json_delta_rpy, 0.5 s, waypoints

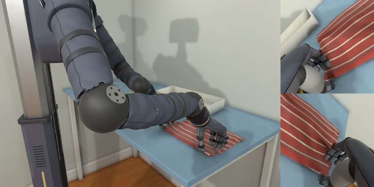R 498 -221 28, 5 3 -100, 90 44 6, 34, tips 15 23 124, 21 72 125, 4 74 125, -12 73 121, -27 75 110. L 396 -25 28, 5 3 -100, -89 -45 -6, 29, tips 16 -27 123, 21 -70 125, 4 -73 125, -13 -73 121, -27 -75 110. Base. Camera 173 -854 442, 13 94 -30, 99 -15 -2

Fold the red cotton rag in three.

{"right": {"position": {"x": 0.0, "y": -0.5, "z": -11.5}, "grip": 0.38, "thumb": {"thumb_x": 0.3, "thumb_y": -2.0, "thumb_z": 0.2}, "middle": {"middle_x": 0.0, "middle_y": -1.0, "middle_z": 0.0}, "ring": {"ring_x": 0.0, "ring_y": -0.2, "ring_z": 0.0}, "little": {"little_x": 0.1, "little_y": -0.2, "little_z": 0.0}}, "left": {"position": {"x": -0.1, "y": 0.3, "z": -11.3}, "rotation": {"roll": 0.1, "pitch": 0.0, "yaw": 0.0}, "grip": 0.38, "thumb": {"thumb_x": -0.2, "thumb_y": 6.3, "thumb_z": 0.6}, "index": {"index_x": 0.0, "index_y": -2.6, "index_z": -0.1}, "middle": {"middle_x": 0.0, "middle_y": -0.1, "middle_z": 0.1}, "ring": {"ring_x": 0.0, "ring_y": 0.1, "ring_z": 0.0}, "little": {"little_x": 0.1, "little_y": 0.3, "little_z": 0.0}}}
